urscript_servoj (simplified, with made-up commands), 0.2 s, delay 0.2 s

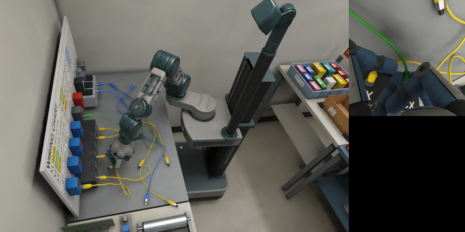R joints 24 -79 27 102 10 35 -31, 520 283 897, 27 14 -95, 17 97 18, 33, tips 0 -31 128, -24 0 98, 0 21 154, -21 0 154. Torso joints 570. Base. Camera 414 835 1916, -15 -62 -77, -99 12 10
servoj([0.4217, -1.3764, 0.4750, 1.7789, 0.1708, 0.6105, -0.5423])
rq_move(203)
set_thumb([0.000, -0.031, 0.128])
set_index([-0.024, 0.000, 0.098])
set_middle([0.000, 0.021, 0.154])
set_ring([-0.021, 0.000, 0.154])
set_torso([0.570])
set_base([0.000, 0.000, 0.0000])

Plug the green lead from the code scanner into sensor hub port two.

servoj([0.3579, -1.3960, 0.5178, 1.7729, 0.3325, 0.5686, -0.2652])
rq_move(226)
set_index([-0.023, 0.000, 0.098])
set_middle([0.000, 0.010, 0.149])
set_ring([-0.011, 0.000, 0.149])
set_base([0.000, 0.000, -0.0001])
